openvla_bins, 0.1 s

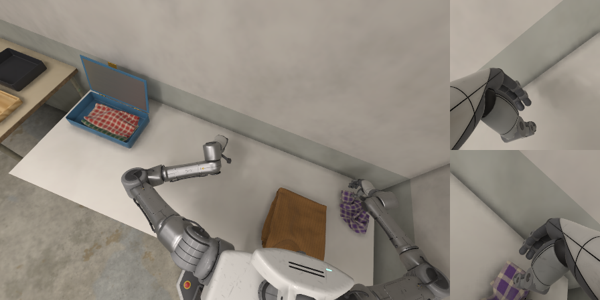R 732 234 1234, -13 45 88, 19 -86 47, 36, tips 14 25 134, 25 77 135, 7 77 135, -11 77 131. L -23 1 1177, -11 39 91, -37 84 -40, 29, tips 15 -28 134, 25 -74 135, 7 -74 135, -11 -74 131. Base. Camera 1982, 14 -47 -87

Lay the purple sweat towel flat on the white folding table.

127 127 131 123 123 122 88 128 128 128 128 128 128 128 128 128 128 128 128 128 128 128 128 128 128 73 128 128 128 128 128 128 128 128 128 128 128 128 128 128 128
